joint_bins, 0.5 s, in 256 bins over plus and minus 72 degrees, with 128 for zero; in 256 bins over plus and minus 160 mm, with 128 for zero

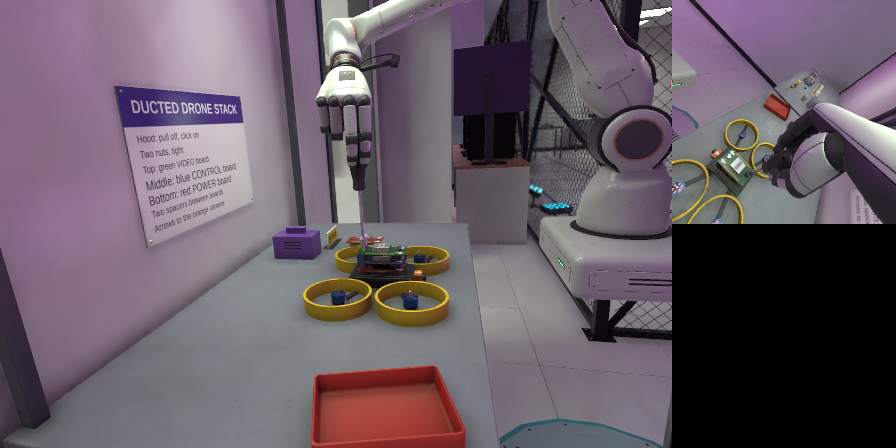R joints 6 19 86 2 106 -149, 574 68 1144, 3 1 -100, -23 97 0, 25, tips 22 38 177, 34 84 178, 9 86 178, -15 61 79, -31 59 72. Torso joints 562. Base. Camera 383 887 1215, 28 -93 -25, -96 -27 -8

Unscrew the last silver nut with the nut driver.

127 131 124 123 135 119 52 128 112 131 130 137 130 128 137 131 128 128 128 128 128 128 128 128 128 128
